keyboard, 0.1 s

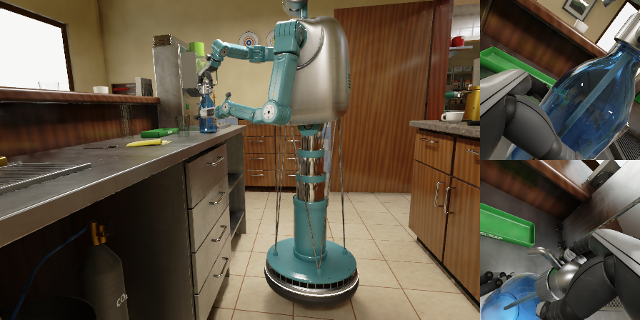R -176 -99 1511, 0 100 0, -75 0 66, 50, tips 15 14 124, 21 79 125, 4 79 125. L -176 34 1506, -15 25 96, 99 0 16, 91, tips 15 8 124, 21 -99 126, 4 -96 125. Base. Camera 1026, -1 18 98, 100 4 0

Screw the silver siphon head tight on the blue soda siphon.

R> r4 s1 z22 thumb 0 -5 0 index 0 5 0 middle 0 6 0 L> x16
